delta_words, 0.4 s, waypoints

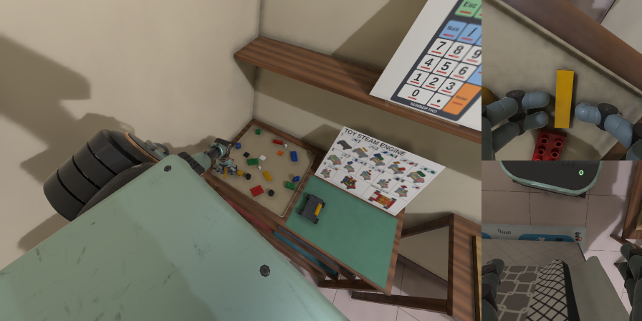R 275 998 -263, 0 100 0, 48 0 87, 126, tips 0 -75 146, 12 74 147, -12 74 147. L -87 891 522, 0 100 -1, -99 0 10, 25, tips 0 22 130, 12 -21 131, -12 -21 130. Base. Head 44 56. Camera 1695, 0 83 56, 100 0 0

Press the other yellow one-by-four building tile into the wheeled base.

R away 1 tipaway 0t500500500i500500500 L down 2 open 1t500500500i500499500m500500500 B500500501 E499500
